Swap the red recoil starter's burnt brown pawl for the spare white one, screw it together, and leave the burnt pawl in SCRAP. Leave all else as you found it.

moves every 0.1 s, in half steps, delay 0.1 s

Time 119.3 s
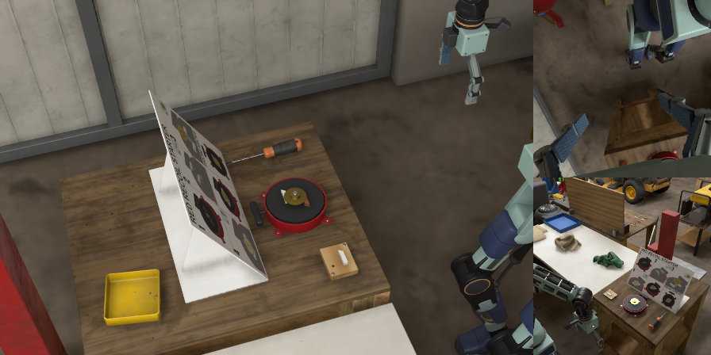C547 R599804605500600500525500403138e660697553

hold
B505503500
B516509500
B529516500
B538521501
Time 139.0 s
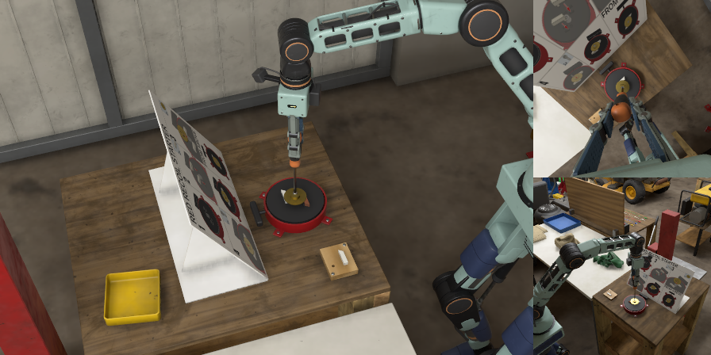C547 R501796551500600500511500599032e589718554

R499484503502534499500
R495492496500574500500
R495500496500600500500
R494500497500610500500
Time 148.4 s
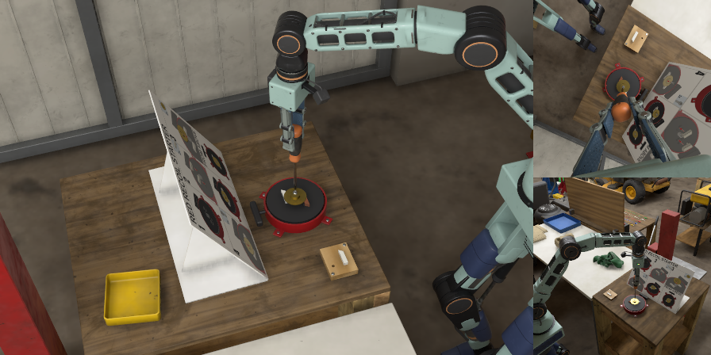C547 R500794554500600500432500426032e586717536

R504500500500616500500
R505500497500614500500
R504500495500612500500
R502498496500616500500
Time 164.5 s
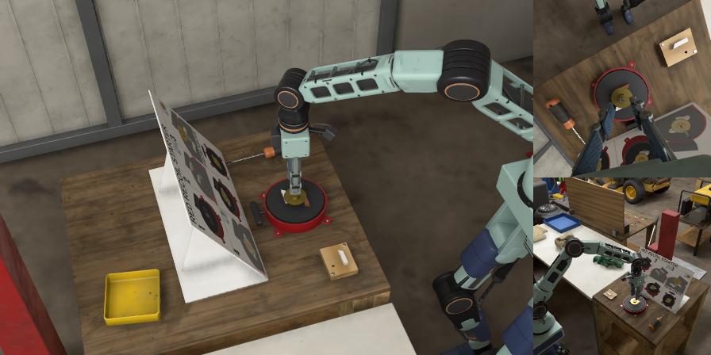C547 R500829552500600500507500400036e577727524

R502502499
hold
hold
R500502500
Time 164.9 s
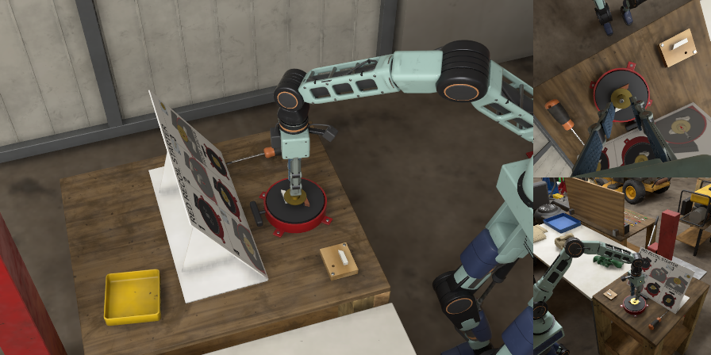C547 R500829552500600500507500400036e577726524

R500510500
R503520501
R503530501
R503534501
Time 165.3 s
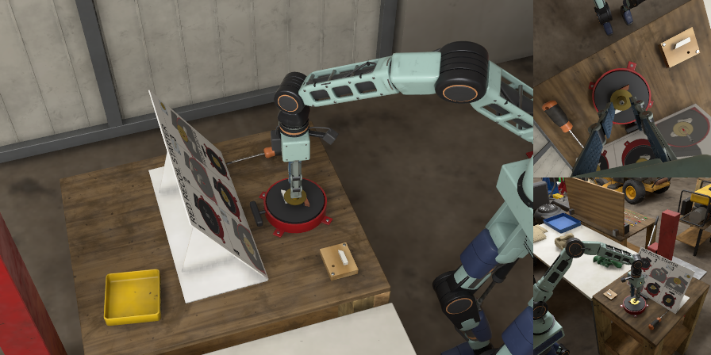C547 R500834552500600500507500400036e576728524

R500528500
R500520500500500500464
R500512500
hold
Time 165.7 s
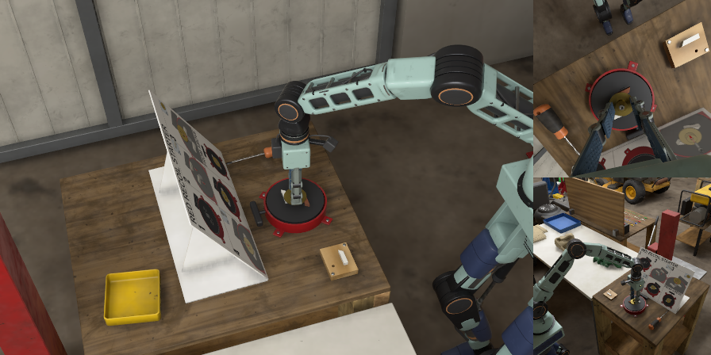C547 R500838552500600500507500400030e575729524

hold
hold
hold
hold
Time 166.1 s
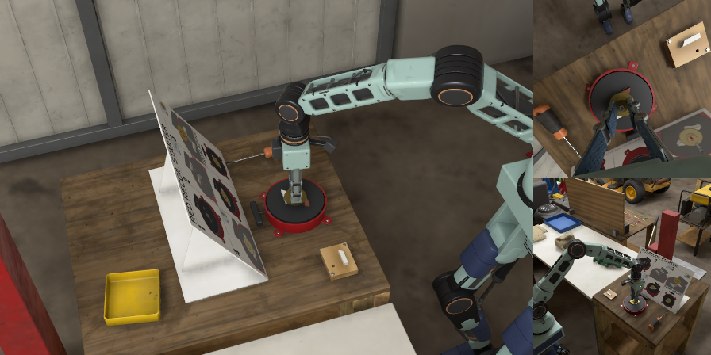C547 R500838552500600500507500400022e575729524

hold
R500486500
R500474507500504500500
R499470531500516500500
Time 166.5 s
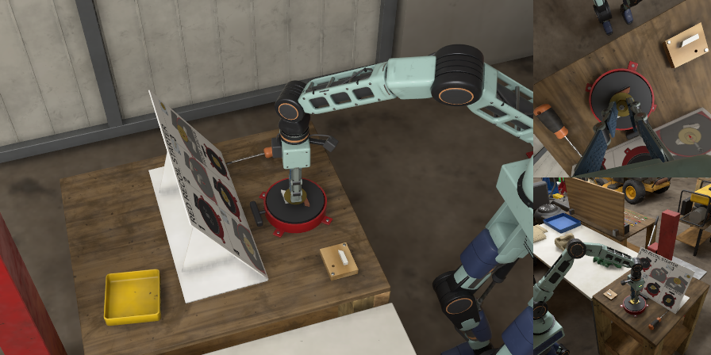C547 R500835553500600500505500400022e576728524

R498478557500530500500
R498490580500540500500
R496498593500548500500
R495504595500552500500
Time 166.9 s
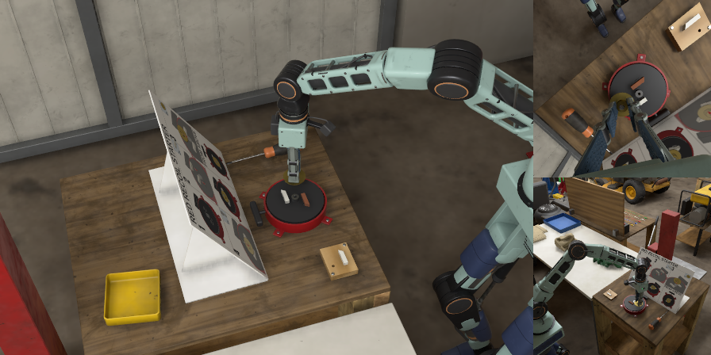C547 R500833569500600500477500403022e573730531

R498512587500550500500
R498536564500542500500
R499560538501530502500
R497564515503520501500
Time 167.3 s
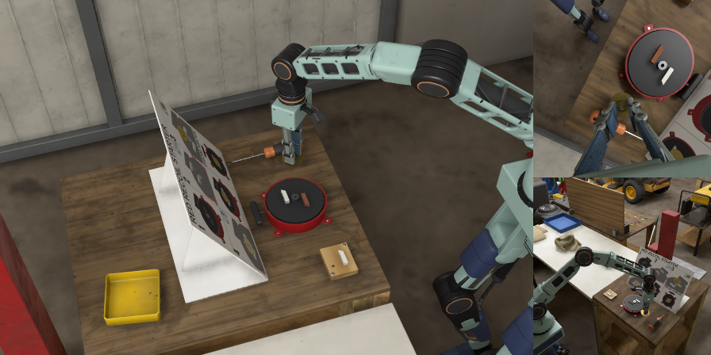C547 R500840583500600499448499415022e568737537

R499550503503512501500
R500534500e487518494
R500524500498500501513
R502512499
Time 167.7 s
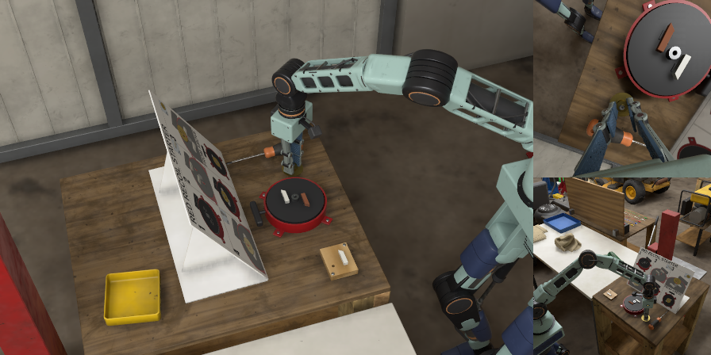C547 R500849583500600500443500418024e565742537

R502504499500500500500
hold
hold
hold
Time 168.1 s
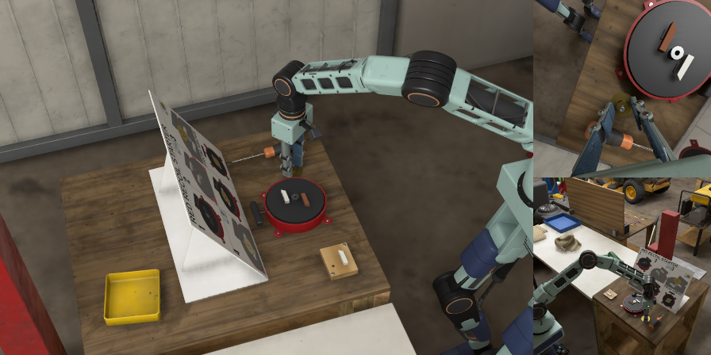C547 R500849583500600500443500418036e565742537

R500484500
R500466500
R501440495
R503422485500504500484
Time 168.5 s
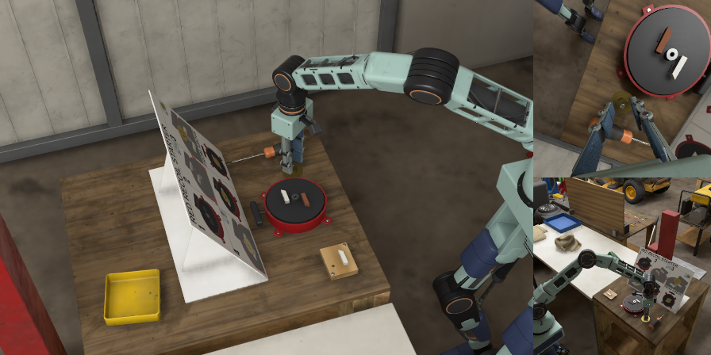C547 R500842583500600500443500418036e567738536

R509434460500520500500
R517462437499538498500
R517486414499550498500
R520498403501554497500e524482426
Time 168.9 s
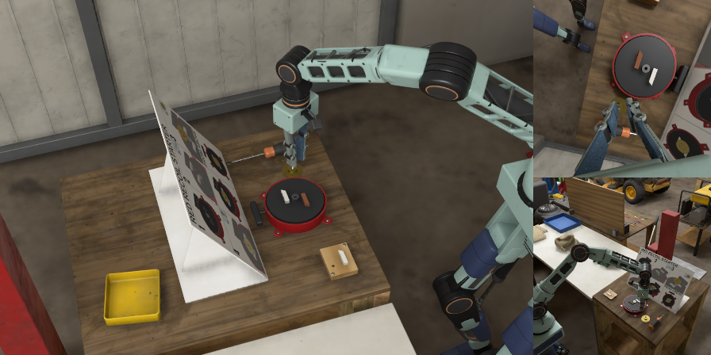C547 R503832567499600500421499439020e573730527

R522506404501552497500e524488426
R521506409500550500500e524490435
R515504431500538500500
R510502457499524498500
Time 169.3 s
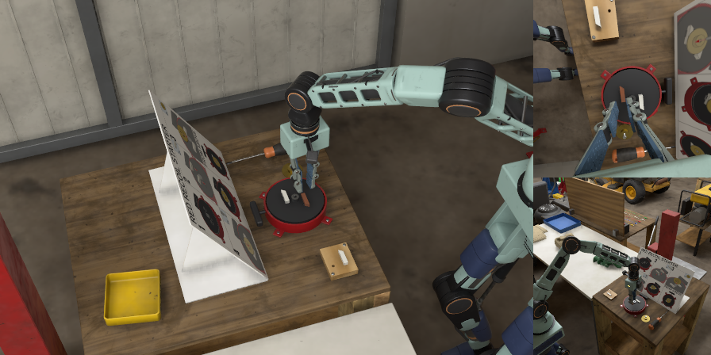C547 R506833551499600501406500465020e579728513

R503502482
R501502495
R501502497500500500500
hold
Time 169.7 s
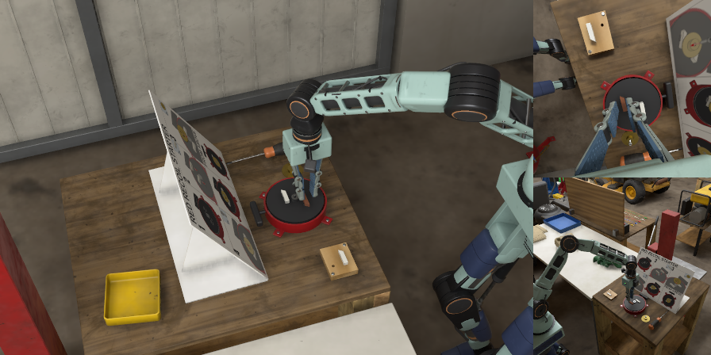C547 R507833548500600500405500470020e579728511

R500500500
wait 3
R498508501500502500500
R498516501500504500500
R498524501500504500500
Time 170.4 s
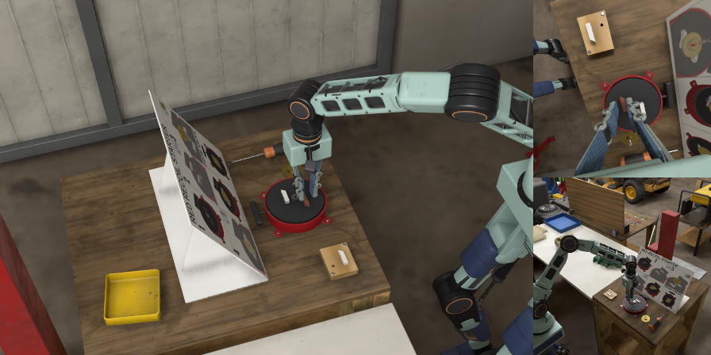C547 R507834549500600500404500471020e579729511

R500526500500504500500
R500522500
R500516500500502500480
R500508500
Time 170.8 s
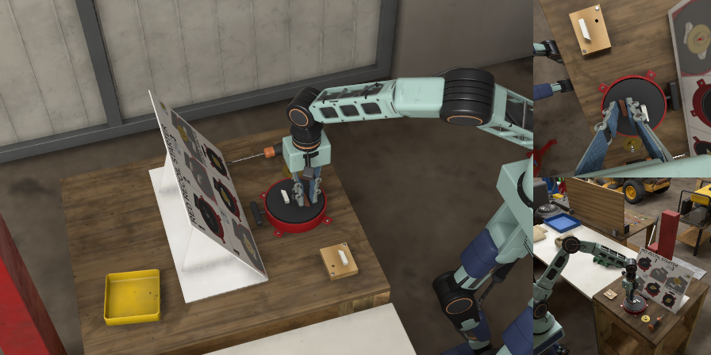C547 R507839548500600500404500473020e577731511

hold
hold
hold
hold
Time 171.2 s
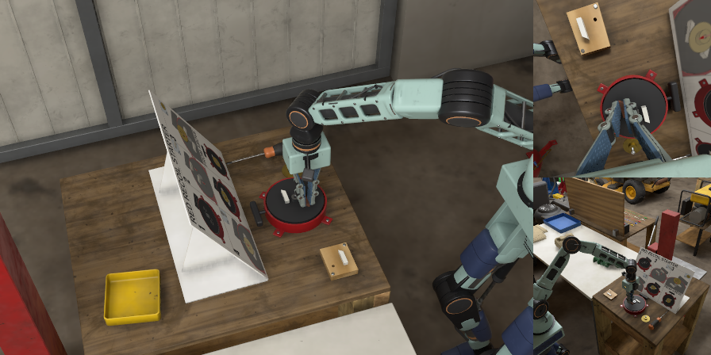C547 R507840548500600500404500474009e577731511

hold
hold
R500486500
R498472497
R494466474
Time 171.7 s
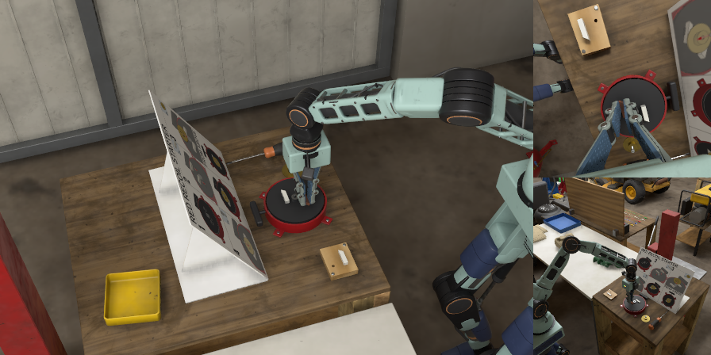C547 R506836548500600500404500474009e578730511

R491470445
R489484421
R483496408
R483502403
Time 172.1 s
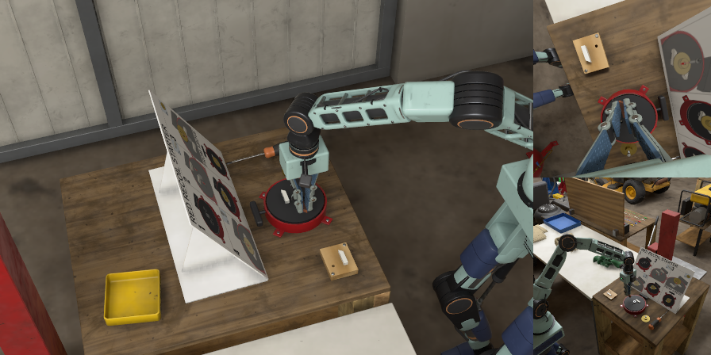C547 R504833533500600500404500474009e581729504

R484502412e505516460
R489500437e503514470
R493500460
R496500481
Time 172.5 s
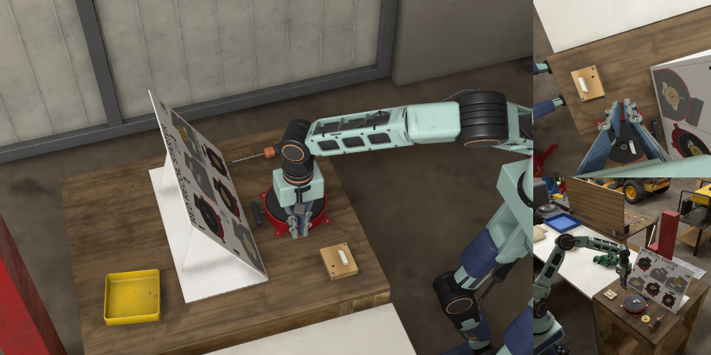C547 R501833518500600501404500474009e581732498

R499500494
hold
hold
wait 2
R500514500
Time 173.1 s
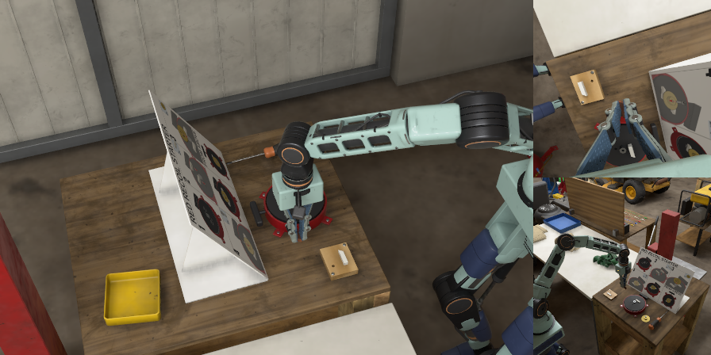C547 R501833517500600500404500474009e581732498

R500530500
R500542500
R500548500
R500544500
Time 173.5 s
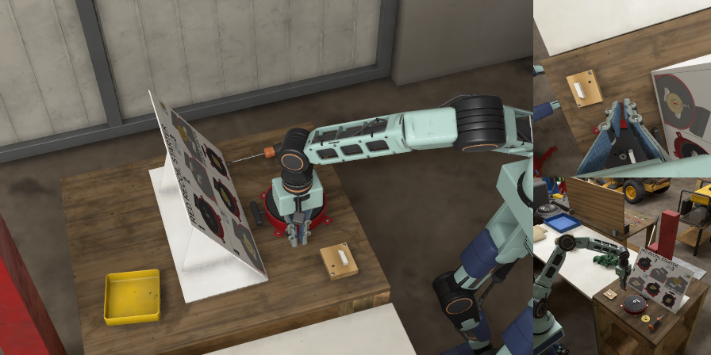C547 R501840517500600500404500473009e579736497

R499532498500500500513
R500518500
hold
hold
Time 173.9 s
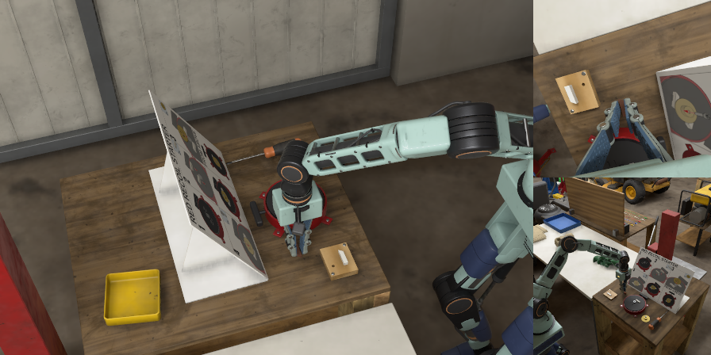C547 R501846517500600500404500474022e578738497

hold
hold
R500488500
R502472499
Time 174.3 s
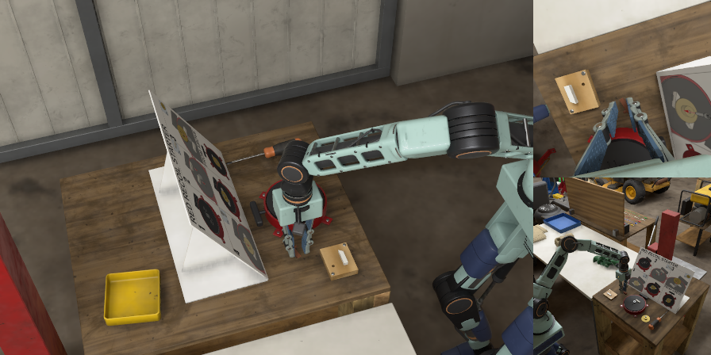C547 R501846517500600500404500474022e578737497

R512452497
R529442497
R555462496500498500500
R579488493500496500500
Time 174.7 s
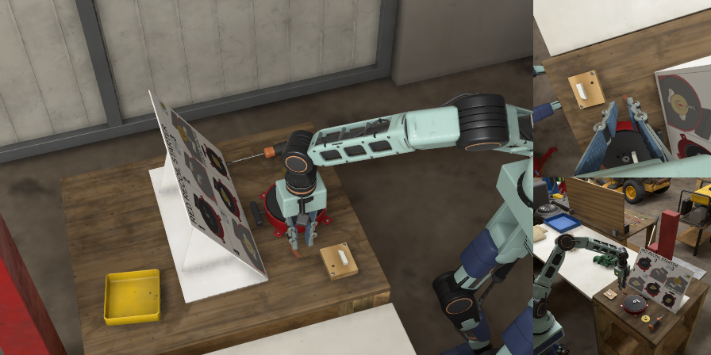C547 R505836517500600500404500473022e586729497

R586504489e560456488
R580506490499498498500e552464490
R560506492501498497500
R537504497
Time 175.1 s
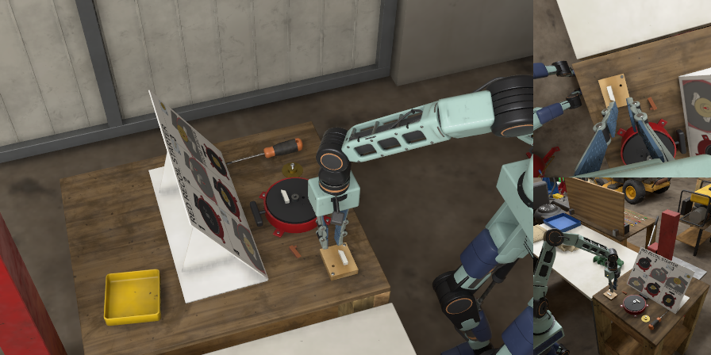C547 R523836515499600500404499471022e597720495

R515504498
R504502500
hold
hold
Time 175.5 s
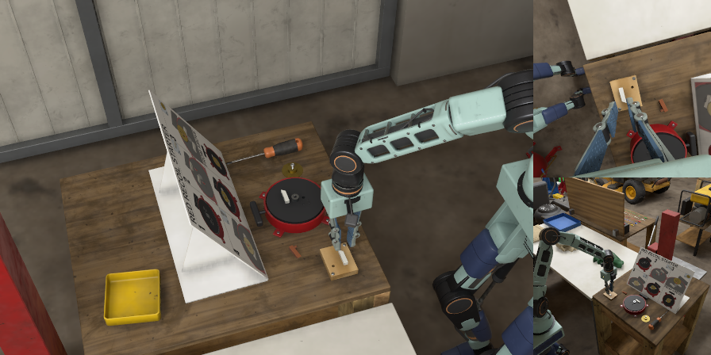C547 R526837514500600500404500471022e598719495

hold
R499510498
R496520498
R495526496
R495526496
